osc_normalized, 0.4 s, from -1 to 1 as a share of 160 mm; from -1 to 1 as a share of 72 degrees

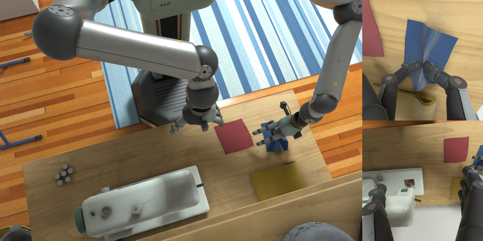R 523 -59 341, 1 0 -100, 0 100 0, 126, tips 0 -75 145, 23 74 147, 0 74 147, -23 74 147. L 576 290 39, 1 -19 -98, 2 98 -19, 0, tips 0 9 144, 23 -104 128, 0 -9 146, -23 -104 128. Camera 762 -184 1196, -29 9 -95, 28 96 0

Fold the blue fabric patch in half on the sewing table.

[-0.005, 0.003, 0.002, 0.000, 0.000, 0.000, -1.00, 0.000, 0.000, 0.000, 0.000, 0.000, 0.000, 0.000, 0.000, 0.000, 0.000, 0.000, 0.000, -0.002, 0.007, 0.142, -0.337, -0.024, 0.135, 1.00, 0.000, 0.000, 0.000, 0.000, 0.000, 0.000, 0.000, 0.000, 0.000, 0.000, 0.000, 0.000]
